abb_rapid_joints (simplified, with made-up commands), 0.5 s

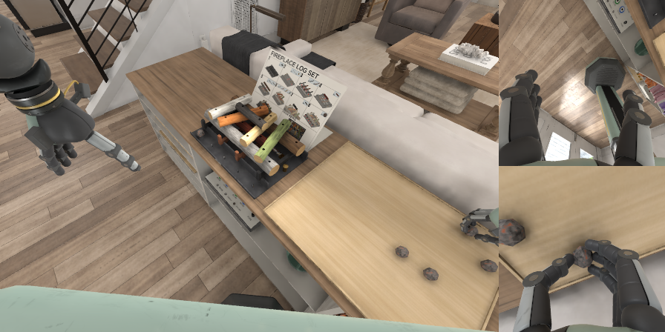R joints 78 69 -122 47 -45 31 50, 447 -712 41, 14 8 -99, 85 50 17, 26, tips 0 -20 144, 23 14 145, 0 24 147, -23 16 145. L joints 160 62 -140 131 -84 31 -123, 376 341 383, 0 0 -100, 0 -100 0, 126, tips 0 76 145, 23 -74 147, 0 -74 147, -23 -74 147. Torso joints 749. Base. Camera 128 5 733, 60 5 -80, 8 -100 0
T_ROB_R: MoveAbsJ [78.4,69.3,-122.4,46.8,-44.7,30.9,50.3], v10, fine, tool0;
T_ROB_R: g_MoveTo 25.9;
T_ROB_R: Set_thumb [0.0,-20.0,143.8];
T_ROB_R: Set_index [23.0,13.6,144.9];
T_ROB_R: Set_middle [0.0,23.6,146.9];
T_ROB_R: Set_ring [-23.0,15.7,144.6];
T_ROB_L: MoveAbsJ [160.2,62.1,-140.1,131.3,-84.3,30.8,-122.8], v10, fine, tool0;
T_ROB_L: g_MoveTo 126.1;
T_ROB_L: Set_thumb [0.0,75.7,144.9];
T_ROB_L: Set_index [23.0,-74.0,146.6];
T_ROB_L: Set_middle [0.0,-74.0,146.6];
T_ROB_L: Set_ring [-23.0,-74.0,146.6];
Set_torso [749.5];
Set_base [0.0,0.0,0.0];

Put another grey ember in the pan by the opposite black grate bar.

T_ROB_R: MoveAbsJ [85.8,78.0,-117.7,71.0,-51.5,15.6,51.8], v200, fine, tool0;
T_ROB_R: g_MoveTo 11.2;
T_ROB_R: Set_thumb [0.0,-13.9,142.1];
T_ROB_R: Set_index [23.0,13.0,145.2];
T_ROB_R: Set_middle [0.0,12.5,143.8];
T_ROB_R: Set_ring [-23.0,15.4,144.5];
Set_base [0.1,0.1,0.0];
